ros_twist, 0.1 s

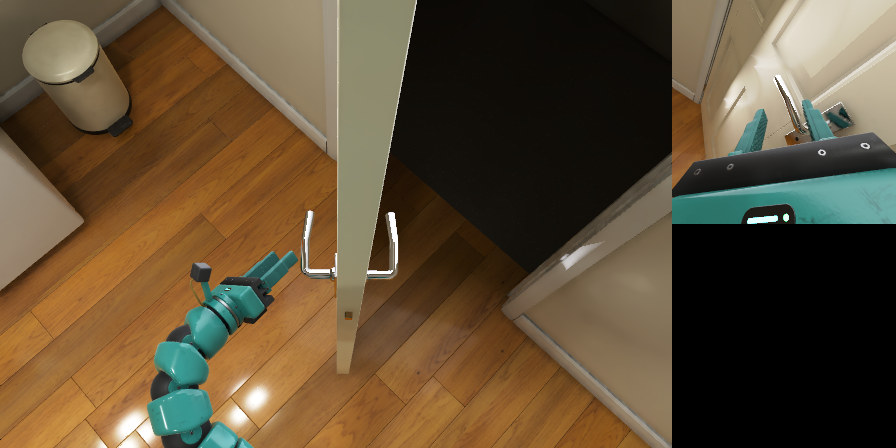R 673 69 1037, 73 -62 -27, -22 -60 77, 50. Camera 382 -28 2007, 35 0 -94, 0 -100 0

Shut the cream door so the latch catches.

twist: {linear: {x: 0.095, y: -0.019, z: 0.001}, angular: {x: -0.16, y: 0.66, z: -0.19}}
gripper: {position: 0.050}
